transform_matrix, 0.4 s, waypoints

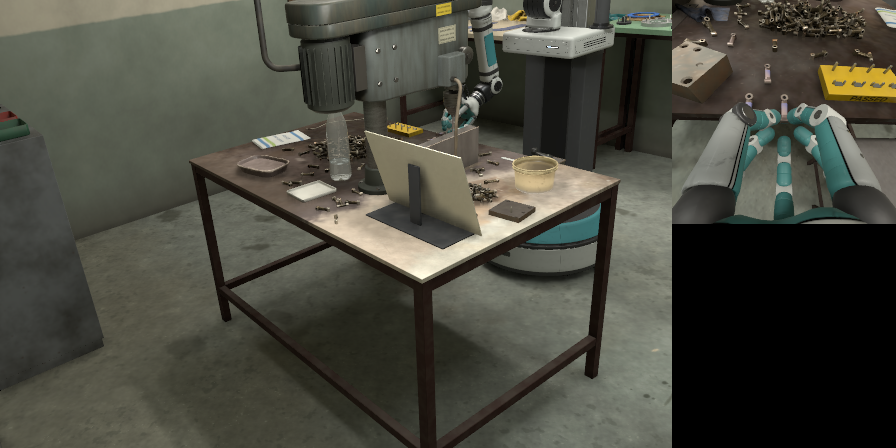R 562 -26 17, 88 -5 -47, -40 -63 -67, 25, tips 0 -20 146, 19 -7 147, 12 17 147, -12 17 146, -20 -6 147. Base. Camera 2238 1587 728, -51 -75 -42, -79 60 -9
matrix: 0.266 -0.396 0.879 0.562 -0.773 -0.632 -0.051 -0.026 0.576 -0.666 -0.475 0.017; gripper: 0.025; thumb: 0.000 -0.020 0.146; index: 0.019 -0.007 0.147; middle: 0.012 0.017 0.147; ring: -0.012 0.017 0.146; little: -0.020 -0.006 0.147
base: 0.000 0.000 0.000

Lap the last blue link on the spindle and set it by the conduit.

matrix: 0.283 -0.408 0.868 0.550 -0.794 -0.608 -0.027 -0.172 0.538 -0.681 -0.496 0.018; gripper: 0.024; middle: 0.011 0.016 0.147; ring: -0.012 0.016 0.146
